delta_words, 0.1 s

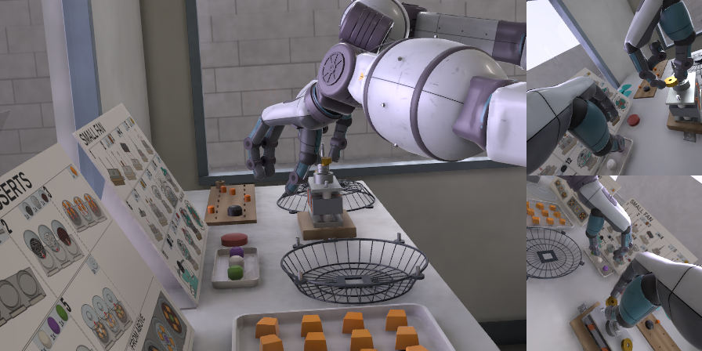R 100 227 1293, -2 100 1, -87 -1 -50, 8, tips 23 37 153, 24 76 155, 9 56 79. L 14 239 1167, -24 94 25, 66 35 -67, 40, tips 22 -28 153, 30 -88 154, 6 -88 154. Base. Camera 386, -1 20 98, 100 5 0

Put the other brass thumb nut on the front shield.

R right 1 down 24 tipaway 0 close 8t500513497i502487497m500500500 L near 1 close 1t500500500i500501500m500501500 B500500500
